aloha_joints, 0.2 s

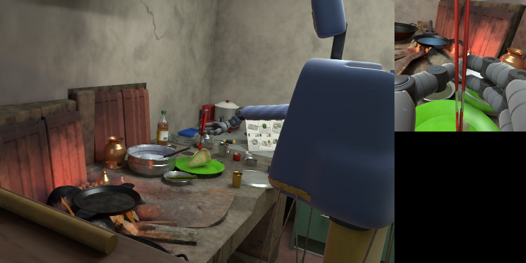R joints 67 47 -77 58 -45 70 117, 934 -305 250, 5 99 -9, 99 -4 10, 9, tips 0 -16 175, 15 15 177, -15 16 177. Torso joints 757. Base. Camera -497 1236 748, 67 -70 -23, -70 -71 8
[1.173, 0.820, -1.339, 1.007, -0.788, 1.227, 2.044, 0.06, 0.000, -0.016, 0.175, 0.015, 0.015, 0.177, -0.015, 0.016, 0.177, 0.757, 0.000, 0.000, 0.000]

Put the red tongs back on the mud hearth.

[1.096, 0.862, -1.287, 1.089, -0.757, 1.186, 2.004, 0.00, 0.000, 0.003, 0.167, 0.015, -0.002, 0.170, -0.015, 0.001, 0.171, 0.757, 0.000, 0.000, 0.000]
